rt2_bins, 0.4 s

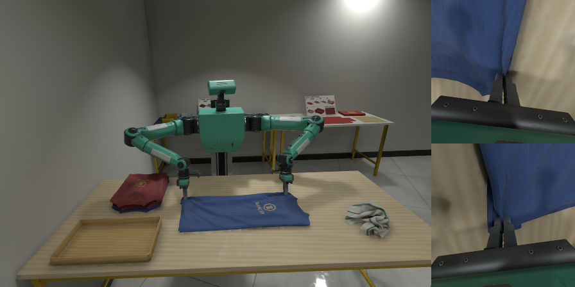R 505 -243 22, 21 1 -98, 98 0 21, 4. L 499 360 23, 21 0 -98, -98 -1 -21, 4. Base. Camera 1684 -63 797, -94 1 -35, 2 100 -3

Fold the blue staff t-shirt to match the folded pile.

0 128 128 128 128 128 128 200 128 128 128 128 128 128 199 128 128 128
